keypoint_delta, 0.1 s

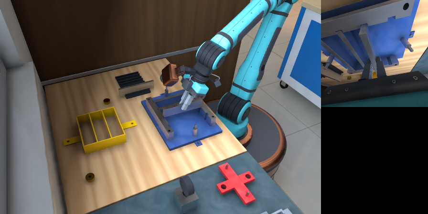R 89 680 785, -40 90 -17, 40 1 -91, 12. Camera 765, 0 66 75, 100 0 0

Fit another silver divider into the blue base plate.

R501504501505500488495500510
